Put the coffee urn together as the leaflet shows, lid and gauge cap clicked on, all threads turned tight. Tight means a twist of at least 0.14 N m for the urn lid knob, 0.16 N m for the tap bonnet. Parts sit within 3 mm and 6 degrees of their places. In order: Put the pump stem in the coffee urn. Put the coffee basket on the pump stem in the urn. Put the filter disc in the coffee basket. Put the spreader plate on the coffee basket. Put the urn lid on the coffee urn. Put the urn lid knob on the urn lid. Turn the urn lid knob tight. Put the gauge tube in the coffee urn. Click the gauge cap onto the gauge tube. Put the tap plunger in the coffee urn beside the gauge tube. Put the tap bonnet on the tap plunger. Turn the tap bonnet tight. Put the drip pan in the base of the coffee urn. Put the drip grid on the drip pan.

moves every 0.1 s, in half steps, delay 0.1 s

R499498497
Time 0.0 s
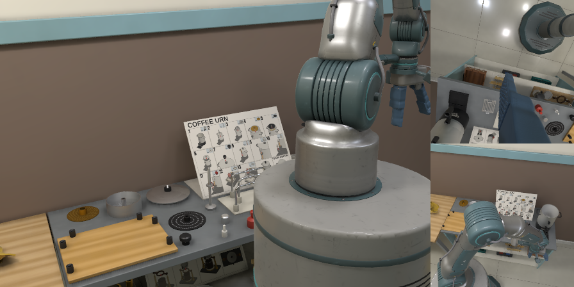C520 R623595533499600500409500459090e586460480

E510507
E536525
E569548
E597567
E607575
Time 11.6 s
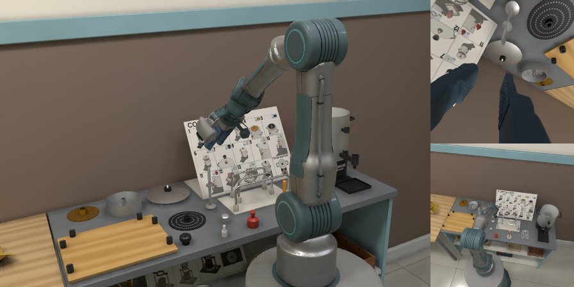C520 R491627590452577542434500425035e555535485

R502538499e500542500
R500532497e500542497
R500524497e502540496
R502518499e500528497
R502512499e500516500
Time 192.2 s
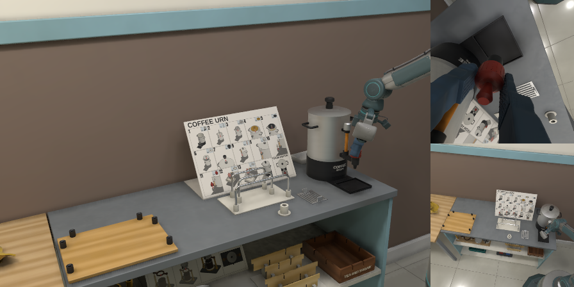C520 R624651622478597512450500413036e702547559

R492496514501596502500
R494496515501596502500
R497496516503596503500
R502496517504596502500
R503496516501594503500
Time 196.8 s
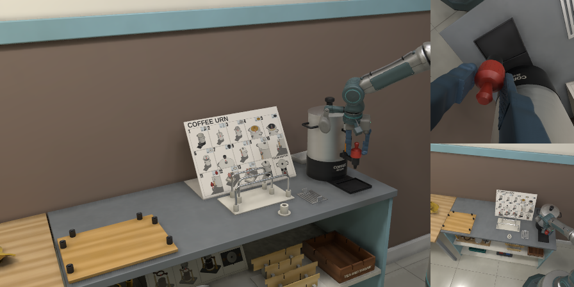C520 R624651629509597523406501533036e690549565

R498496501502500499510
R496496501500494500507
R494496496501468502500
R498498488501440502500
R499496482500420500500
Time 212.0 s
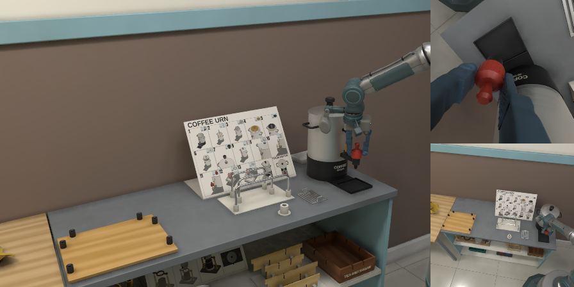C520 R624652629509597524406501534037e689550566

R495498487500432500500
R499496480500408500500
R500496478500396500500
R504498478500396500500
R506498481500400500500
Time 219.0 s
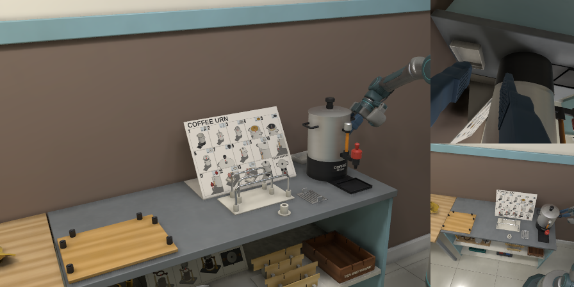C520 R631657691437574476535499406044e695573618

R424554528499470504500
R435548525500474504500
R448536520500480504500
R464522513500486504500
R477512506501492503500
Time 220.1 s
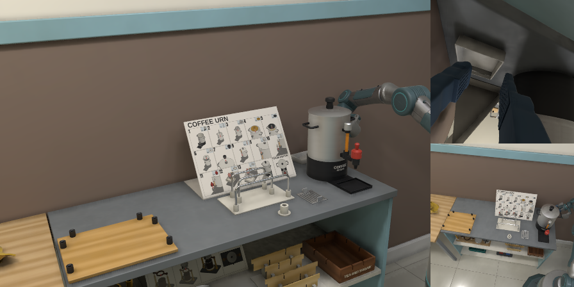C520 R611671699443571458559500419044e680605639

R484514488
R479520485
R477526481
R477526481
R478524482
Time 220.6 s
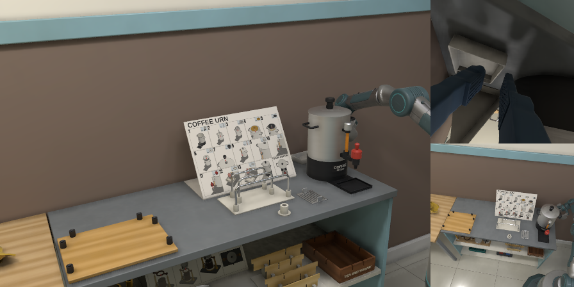C520 R606677696443571458559500419026e677605638

R483518486
R489514487
R495506494
hold
hold
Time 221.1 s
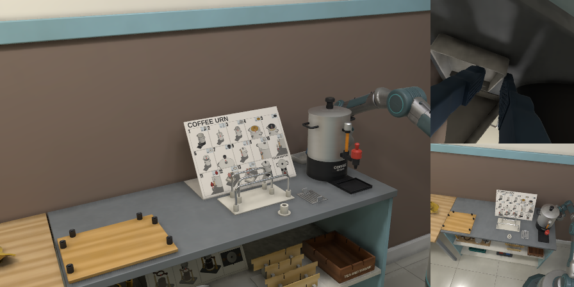C520 R603681693443571458559500419026e675606637

R502496497
hold
R501496498500500500474
hold
R500498500
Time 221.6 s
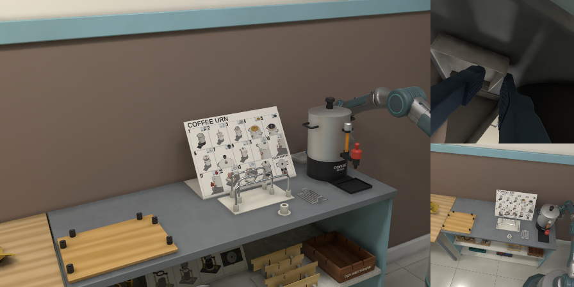C520 R603681693443571458559500419021e675606637

hold
hold
hold
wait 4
R501496496
hold
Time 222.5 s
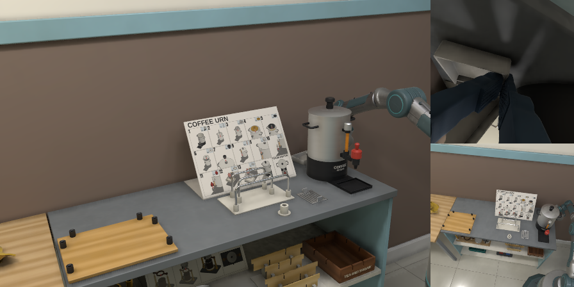C520 R603681693443571458559500419001e675606637

hold
hold
R501480498
R506464499
R525454503502506501500
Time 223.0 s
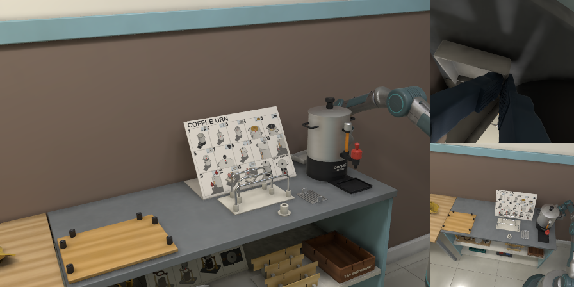C520 R603677693443571458559499419001e675604636

R549460508502512501500
R576474514500516500500
R596490518498520499500
R606496518500524500500
R608496511500524500500
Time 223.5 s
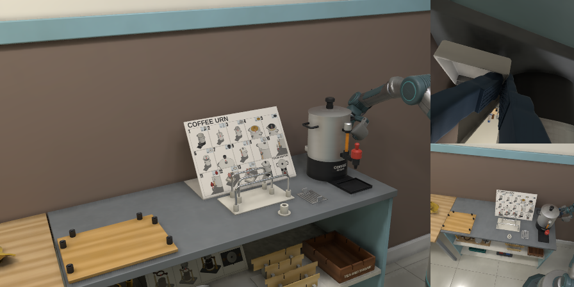C520 R624672698436570468544500410001e688591633

R605496494500524500500
R602498476501522498500
R593498452501518498500
R581498434499516497500
R567496424499514498500
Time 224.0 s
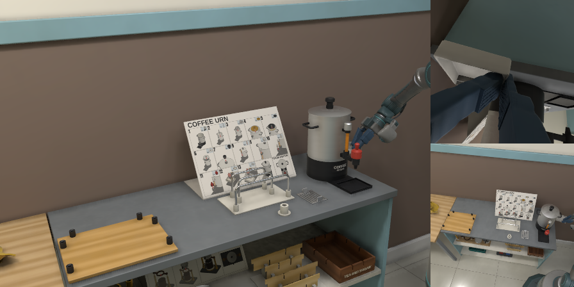C520 R650672690431570482525500403001e703575622

R551496422499510498500
R536498434
R523498448500502500500
R517498456500502500500
R516496452498502500500
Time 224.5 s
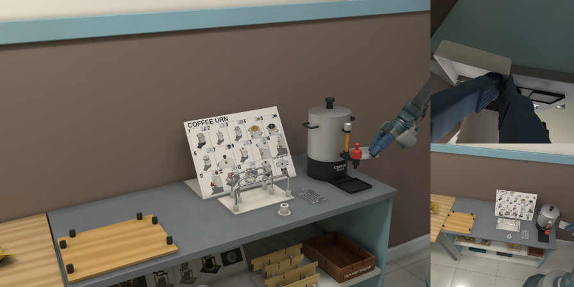C520 R660672675430570487519500402001e708566612

R517496432498502500500
R518498412500502500500
R512498396
R498498392500496498500
R477498395498490498500
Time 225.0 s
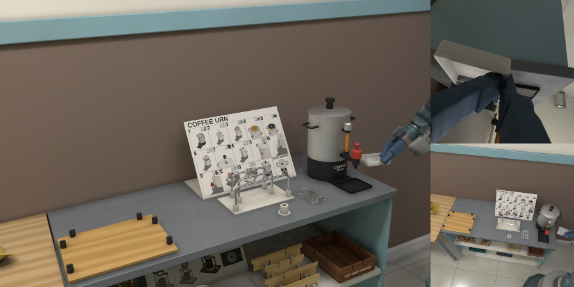C520 R663672650430570488517500402001e710556595

R457500401498484500500
R436500410498480500500
R421500423498478500500
R415498430498476501500
R419500438499476502500
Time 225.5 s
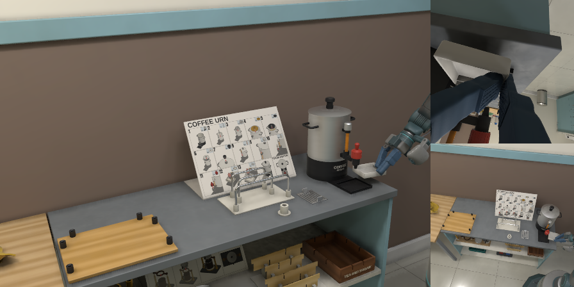C520 R646673627434571475534499406001e702553586

R431500448499480502500
R447502461499486502500
R467506477499492502500
R484510488499496502500
R495508496
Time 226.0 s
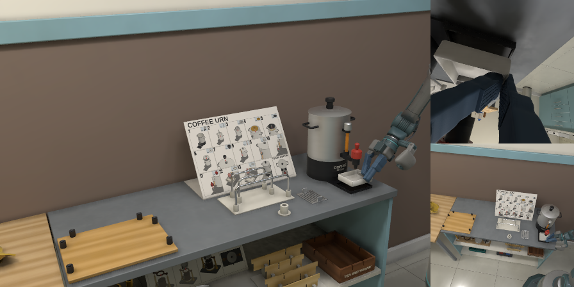C520 R634675619437570467545499411001e697553586

hold
hold
hold
R497500501503498504500
R495504502504498506500
R497506501504500509500
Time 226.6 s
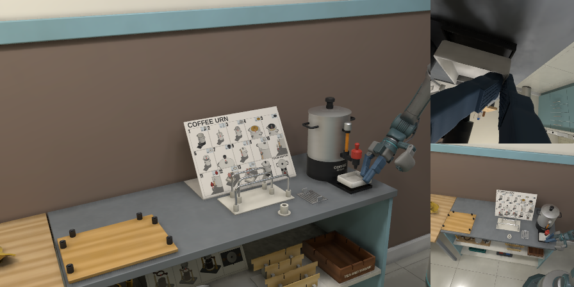C520 R633676619436569467546500411001e696555589

R500506500504500509500
R501506498
R501506498
R505504496
R509500496
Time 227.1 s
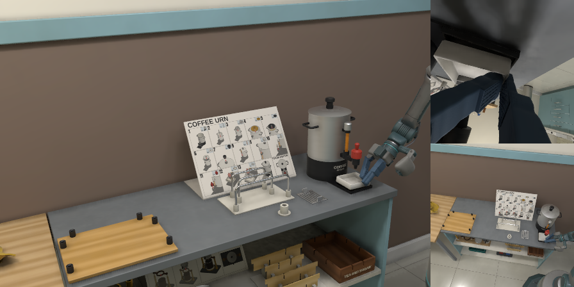C520 R633678619433567468546504411001e695555591

R508500498499500495500
R503500499496500491500
R500502500497500489500
R500502500498500492500
R498500499
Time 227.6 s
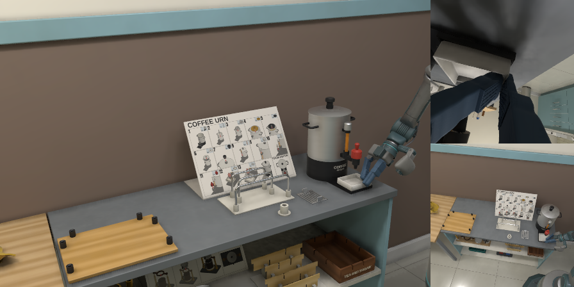C520 R634679619437570467546500411001e695555590

R498498499498500499500
hold
hold
hold
R501498498500500500510
hold
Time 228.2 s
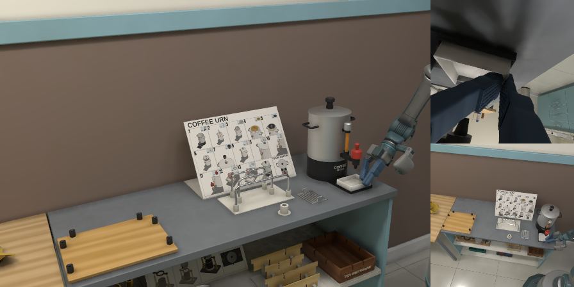C520 R633679619438571466546498411001e694556591

hold
hold
R504492500
R514482503
R522470506503506499500
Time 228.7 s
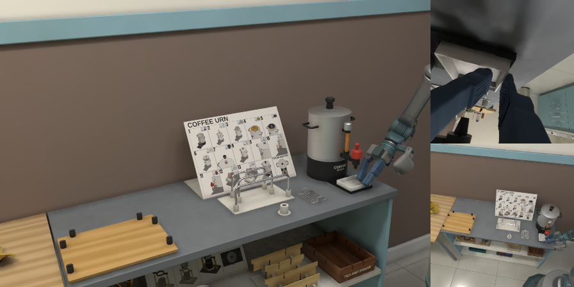C520 R634679619438571466546498411016e695555590

R522464506503516495500
R512468499504530491500
R494478489506546485500
R481484481507554481500
R479486476505558481500
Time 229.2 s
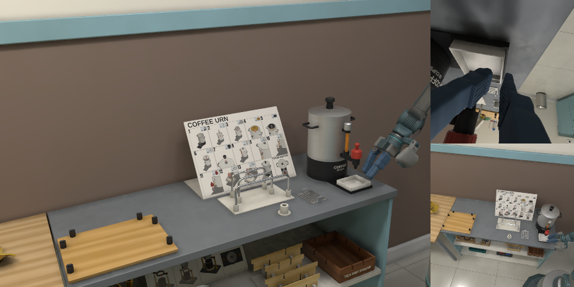C520 R637672619437576482525498403016e701550575

R483488480503556480500
R486488482498548484500
R489488483497544486500
R489490484498538488500
R488490484498534490500
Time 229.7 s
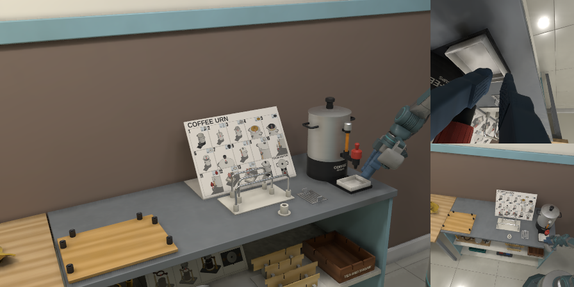C520 R632669613452587513473499404016e708546554

R489490487495532491500
R488490485496530491500
R487492482497532493500
R484492481495534494500
R482492483494536494500
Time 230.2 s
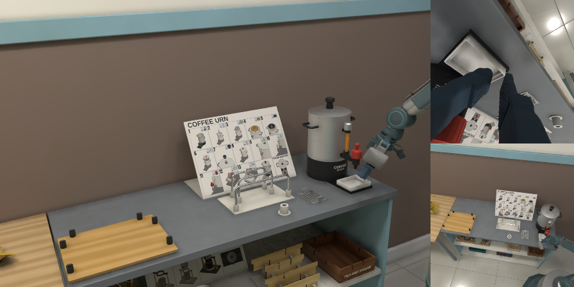C520 R628667609465591522446500416016e709546553

R476494480495538493500
R463494473498542497500
R455496468499546499500
R438502464504540504500
R418506465513532510500
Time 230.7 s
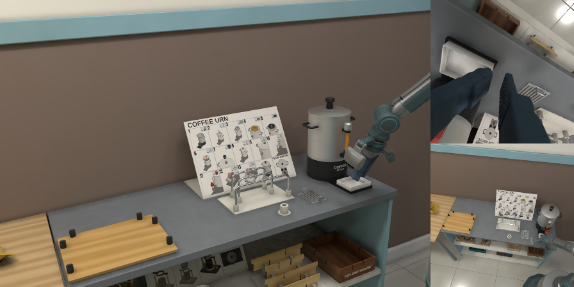C520 R620666604478593530421501439016e702547555

R410512466520520513500
R409516469525510517500
R418514475524502518500
R434510480521500516500
R454506484515500510500
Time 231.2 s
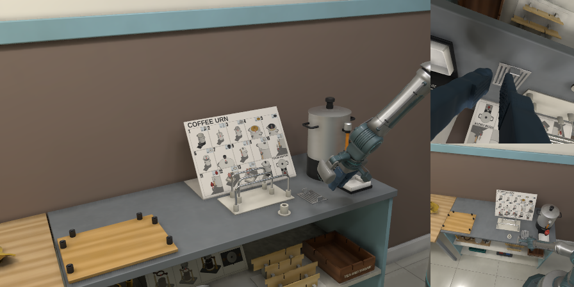C520 R595670595474581552412501453016e678552554

R472504489510500507500
R487500495
hold
hold
hold
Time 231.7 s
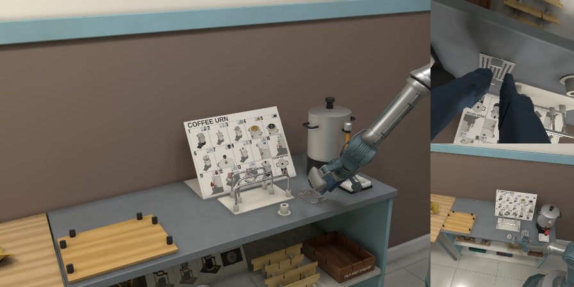C520 R589672593471577557411500454016e674553553

hold
hold
R504498502
hold
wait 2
R503496499502500501528
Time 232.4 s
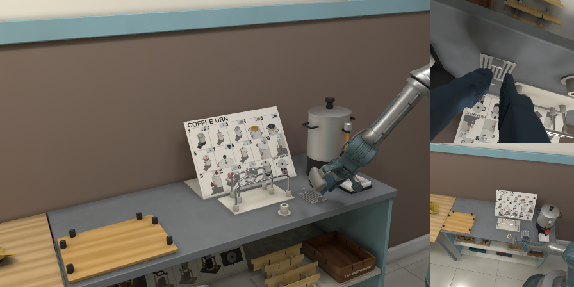C520 R589672593470577557411500454016e674553553

hold
R503498499
hold
R502500501
R499508506
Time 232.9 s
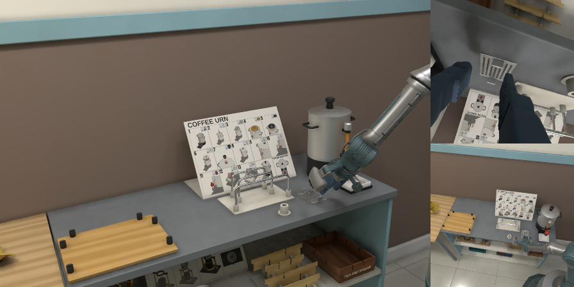C520 R589672594470576557411500453044e673553553

R495516513
R492524519
R492528520500498500500
R489528521
R491524520
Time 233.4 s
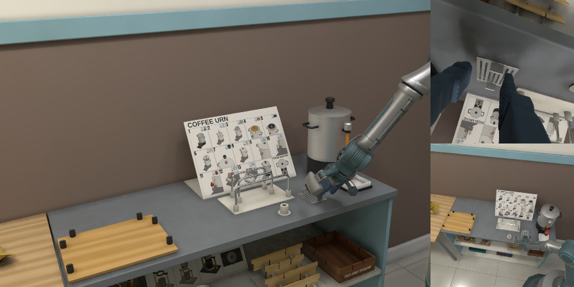C520 R586679599470577557412500453044e666556556

R495518513
R498510508
R500502504
hold
hold
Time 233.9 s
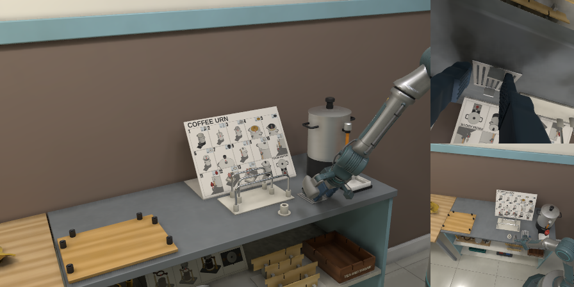C520 R585682601470577557412500453044e663558557

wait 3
R501496498
hold
hold
R503498499500500500460
R504498500500500500460
R504498500500500500460
R503496499500500500472
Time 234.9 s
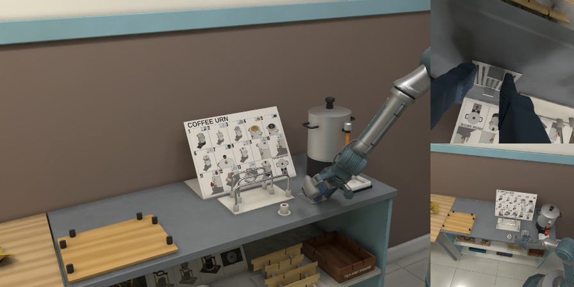C520 R585682601470577557412500453021e663558557

hold
hold
hold
hold
R503488499
R503476499
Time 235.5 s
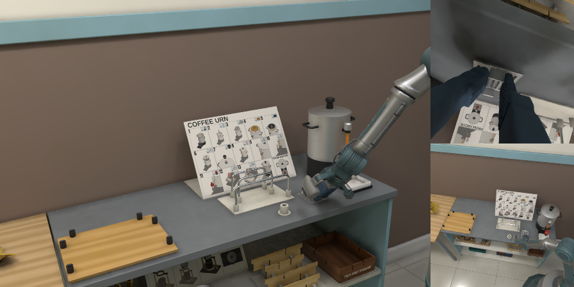C520 R585681601470577557412501453020e664558557

R503464499
R503460499
R503468499
R503478499
R503488499502500501500
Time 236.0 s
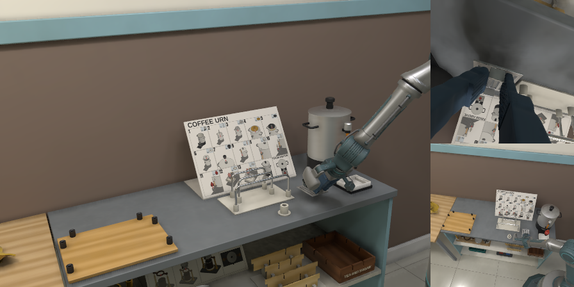C520 R586674601470577557412500453020e669555557

hold
hold
hold
R512492495496494498500
R524486490491484495500
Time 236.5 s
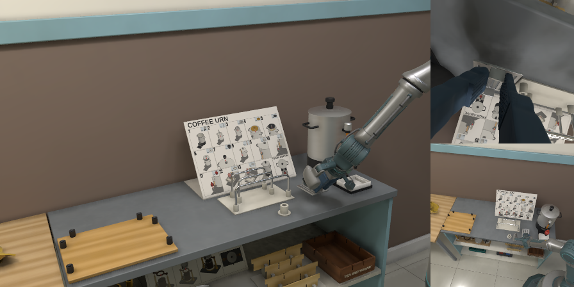C520 R586673601469577556413501451020e671554556

R540478486484474491500
R551474482481468486500
R553472480481466485500
R552474480482466484500
R553474483484466482500
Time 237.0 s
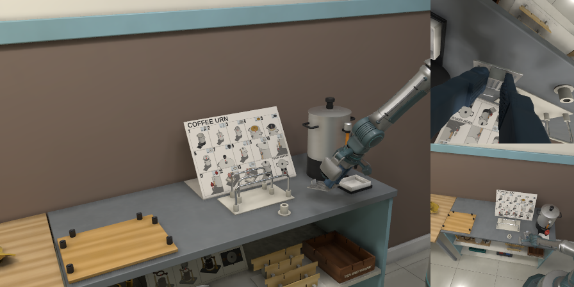C520 R597668597466587536428500431020e687549557

R558474488485464481500
R570474496487460482500
R578476502489458481500
R583480512492458484500
R583486522495460487500
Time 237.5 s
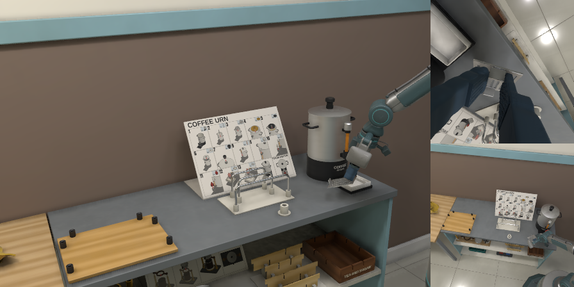C520 R617661596471595512461500408020e706547554

R574490527498468490500
R559494527500476494500
R546500523499482496500
R536500521500486498500
R543500530500480502500
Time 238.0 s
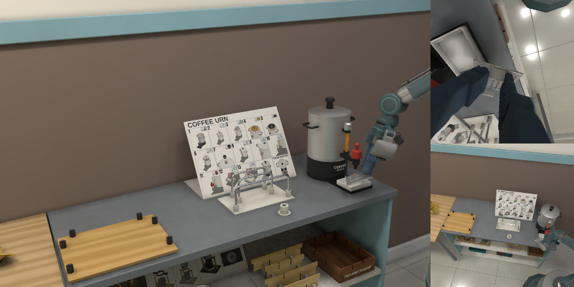C520 R630660602473596504482499402020e711546551

R558504545501470506500
R555510556501462512500
R537518558499456518500
R517522558498454526500
R492528555494456534500
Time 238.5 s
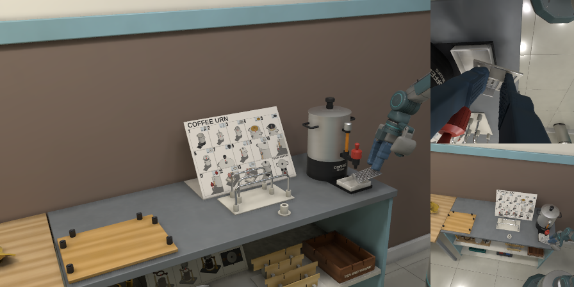C520 R641664617459591490520498402020e706547559

R474528550491460537500
R470526540491466533500
R477522528493474525500
R488518512496486515500
R496514505496494507500
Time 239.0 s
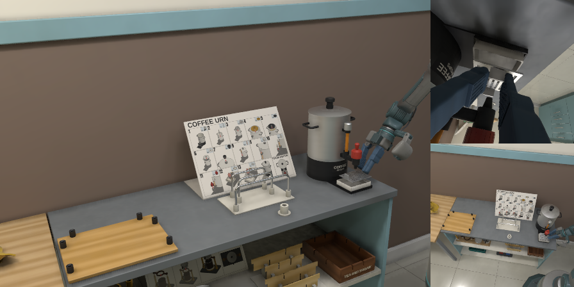C520 R635671627443577471546500411020e698552583

hold
R501500498
hold
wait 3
R499498497
hold
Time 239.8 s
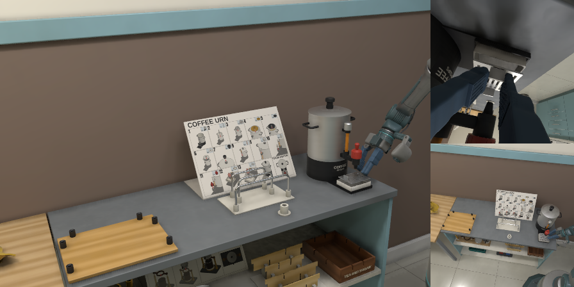C520 R635672628443576469547500412020e696554587

hold
R501498498
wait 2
R500500500502498505500
R497504501502498510500
R498506499503498511500
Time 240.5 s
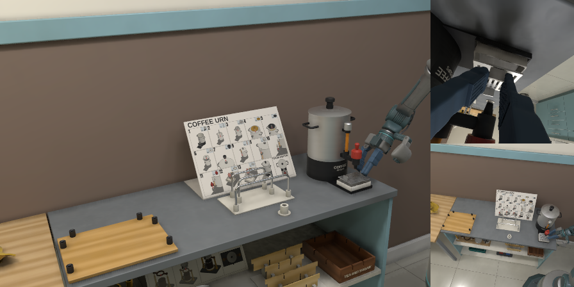C520 R635673628440574469548502412020e696554588

R500506500504500509500
R501504498
R501506498
R505504496
R508500495
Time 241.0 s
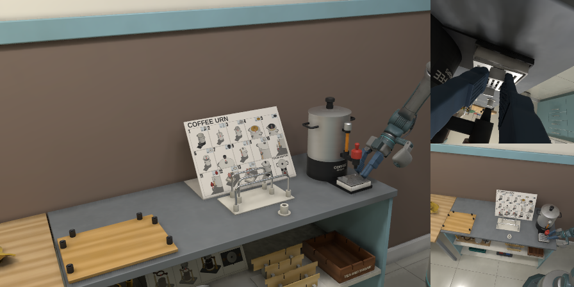C520 R635675628437572470548505412020e696555590

R508498495498500496500
R503500499496500491500
R498502499496498491500
R498504499498498492500
R500502500498500495500
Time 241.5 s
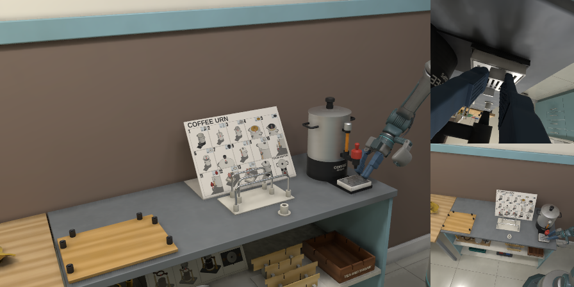C520 R635676627442575468548500413020e696555590

R498498499
hold
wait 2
R500498500500500500513
hold
hold
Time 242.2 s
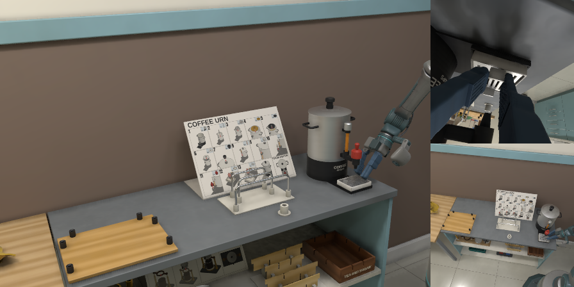C520 R635676628443576468548499412022e695555591

hold
R504494497
R512484499
R523466503500504500500
R533446506500510500500
